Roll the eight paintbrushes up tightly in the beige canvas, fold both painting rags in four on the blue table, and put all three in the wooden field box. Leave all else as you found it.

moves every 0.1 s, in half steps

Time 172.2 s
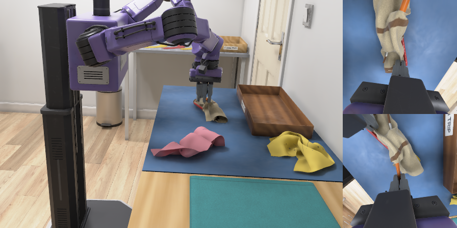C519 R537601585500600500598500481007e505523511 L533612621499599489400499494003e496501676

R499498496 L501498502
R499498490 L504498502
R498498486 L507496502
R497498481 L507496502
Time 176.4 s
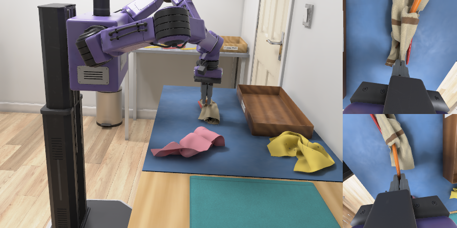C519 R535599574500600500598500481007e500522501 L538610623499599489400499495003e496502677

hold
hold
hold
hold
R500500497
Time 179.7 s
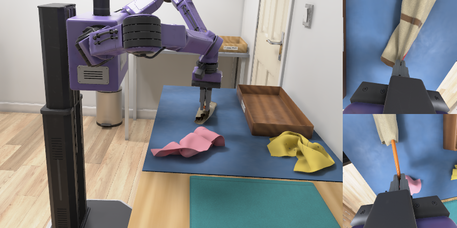C519 R531596546500600500598500481007e482526480 L538610623499599489400499494003e496502677

hold
hold
hold
hold
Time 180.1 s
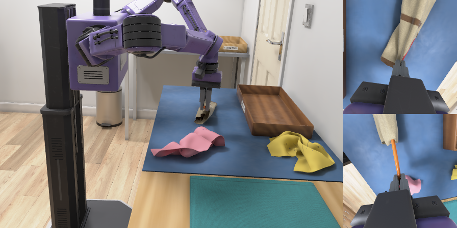C519 R531596546500600500598500481007e482526480 L538610623499599489400499495003e496502677

hold
hold
hold
hold
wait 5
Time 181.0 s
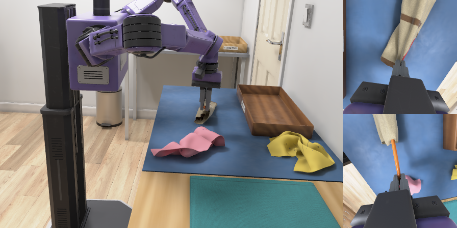C519 R531596546500600500598500481007e482526480 L538610623499599489400499495003e496502677

hold
hold
hold
hold
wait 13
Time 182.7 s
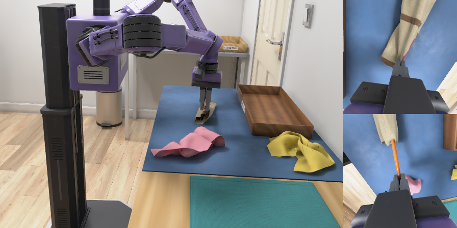C519 R531596546500600500598500481007e482526480 L538610623499599489400499494003e496502677

hold
hold
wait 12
R499500496
R498500491
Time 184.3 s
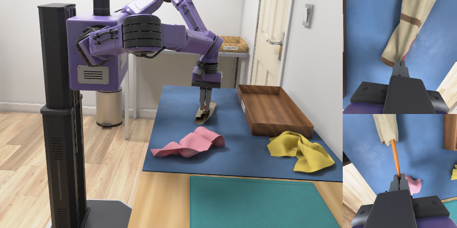C519 R531596546500600500598500481007e482526480 L538610623499599489400499494003e496502677

R497498481
R498498473
R497498466e476514481
R497498460e473520478
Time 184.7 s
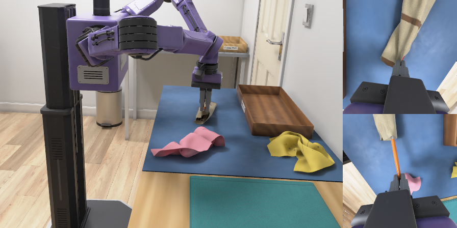C519 R531596542500600500598500481007e479527477 L538610623499599489400499495003e496502677

R496498459
R496498459
R496498459
R496498459
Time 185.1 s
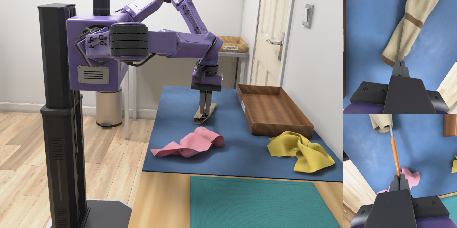C519 R530596535500600500598500481007e474530474 L538610622499599489400499495003e496502677

R496498459
R496498459
R496498459
R496498459
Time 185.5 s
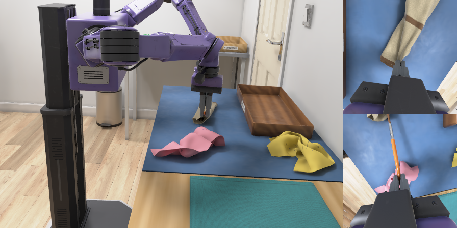C519 R530595528500600500598500481007e469532471 L538610623499599489400498494003e496502677

R496498459
R497498460
R497498460
R497498466
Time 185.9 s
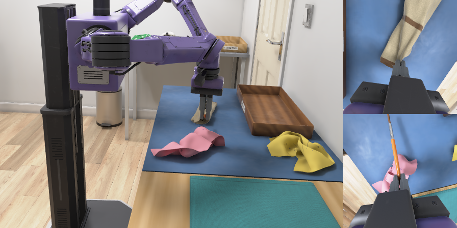C519 R529595521500600500598500481007e464535468 L538610623499599489400499494003e496502677

R498498473498500501500
R498500483
R499500490
hold
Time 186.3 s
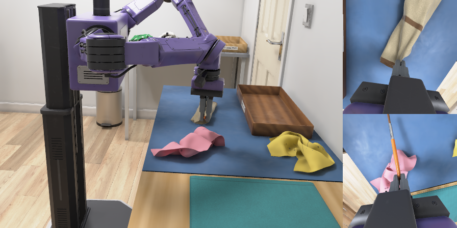C519 R529595518500600500598500481007e462536468 L538610623499599489400499494003e496502677

hold
hold
hold
R508500501502498499500
R518500500504498499500
